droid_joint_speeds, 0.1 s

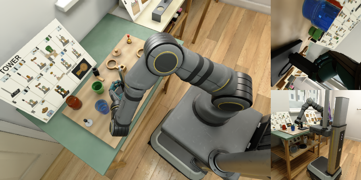R joints -23 52 33 110 -98 101 77, 420 137 875, 15 -95 -28, 99 15 3, 21, tips 12 22 104, 18 55 105, 3 56 106. Torso joints 524. Base. Camera 137 320 1486, 33 -29 -90, -77 -64 -8

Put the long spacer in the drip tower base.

[-0.01, 0.02, -0.01, -0.01, 0.00, 0.00, 0.01, 0.93, 0.000, 0.000, 0.000, 0.000, 0.000, 0.000, 0.000, 0.000, 0.000, 0.000, 0.000, 0.000, 0.00]
